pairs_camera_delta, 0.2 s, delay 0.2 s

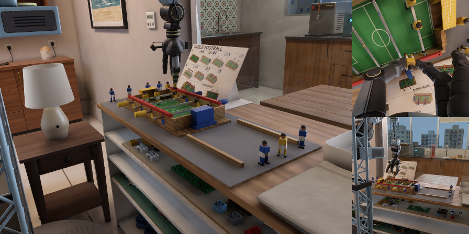R -7 -188 1350, 3 91 41, -17 -40 90, 15, tips 0 -20 175, 30 101 174, 0 18 178, -30 95 176. Base. Camera 420, -6 -94 -32

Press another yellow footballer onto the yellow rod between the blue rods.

position x=+47 y=+37 z=-86 rotation rx=-0.1 ry=-17.6 rz=-5.8 grip=-14 thumb thumb_x=+0 thumb_y=+19 thumb_z=-8 index index_x=+0 index_y=-1 index_z=+0 middle middle_x=+0 middle_y=-29 middle_z=-14 ring ring_x=+0 ring_y=+0 ring_z=+0 | base forward=+0 left=+0 turn_left=+0.0
